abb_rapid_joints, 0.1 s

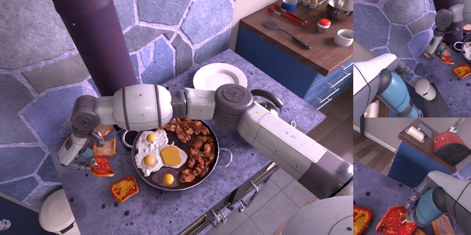R joints 120 0 -82 65 95 -66 -20, 771 308 93, -1 -8 -100, 12 99 -8, 0, tips 22 44 153, 35 61 154, 10 61 154. L joints 45 84 31 123 89 -98 30, 514 481 334, 0 0 -100, -100 0 0, 119, tips 21 14 152, 30 -130 154, 6 -130 154. Torso joints 366. Base. Camera 268 185 839, 52 -28 -80, -56 -82 -7
T_ROB_R: MoveAbsJ [120.0,-0.3,-81.9,65.0,95.5,-65.9,-19.8], vmax, fine, tool0;
T_ROB_R: g_MoveTo 0.0;
T_ROB_R: Set_thumb [22.2,43.7,153.2];
T_ROB_R: Set_index [34.6,60.6,154.0];
T_ROB_R: Set_middle [9.7,60.7,154.1];
T_ROB_L: MoveAbsJ [44.6,84.3,31.2,122.6,89.2,-98.4,29.9], vmax, fine, tool0;
T_ROB_L: g_MoveTo 119.0;
T_ROB_L: Set_thumb [21.4,13.5,151.9];
T_ROB_L: Set_index [29.9,-129.6,153.6];
T_ROB_L: Set_middle [5.7,-130.1,154.5];
Set_torso [365.9];
Set_base [0.0,0.0,0.0];

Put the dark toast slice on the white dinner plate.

T_ROB_R: MoveAbsJ [120.2,-0.5,-81.0,64.8,95.4,-66.9,-19.7], vmax, fine, tool0;
T_ROB_R: g_MoveTo 0.1;
T_ROB_R: Set_thumb [24.1,65.8,145.2];
T_ROB_R: Set_index [31.2,51.3,150.1];
T_ROB_R: Set_middle [7.9,51.7,149.3];
T_ROB_L: MoveAbsJ [44.5,84.1,31.1,122.7,89.0,-98.5,29.9], vmax, fine, tool0;
Set_torso [367.4];
Set_base [0.0,0.1,0.0];
